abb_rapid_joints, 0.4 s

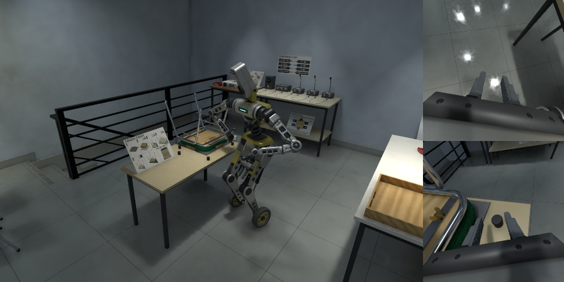R joints 11 63 -104 121 -140 95 -134, -85 -369 686, -60 -57 -56, -67 74 -4, 47. L joints -22 55 -19 128 -164 56 41, 329 268 720, 52 -7 -85, -14 -99 0, 34. Torso joints 373. Base. Camera 1430 1507 1720, -51 -76 -40, -83 56 0
T_ROB_R: MoveAbsJ [10.6,63.4,-104.5,120.9,-140.4,95.5,-134.2], vmax, fine, tool0;
T_ROB_R: g_MoveTo 47.1;
T_ROB_L: MoveAbsJ [-22.1,54.7,-19.2,128.1,-163.8,56.1,41.0], vmax, fine, tool0;
T_ROB_L: g_MoveTo 33.8;
Set_torso [372.9];
Set_base [0.0,0.0,0.0];

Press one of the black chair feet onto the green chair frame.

T_ROB_R: MoveAbsJ [10.1,60.4,-105.9,118.5,-142.0,96.4,-136.2], vmax, fine, tool0;
T_ROB_L: MoveAbsJ [-22.1,54.7,-19.2,128.1,-163.8,56.0,41.0], vmax, fine, tool0;
Set_base [0.0,-0.1,0.0];
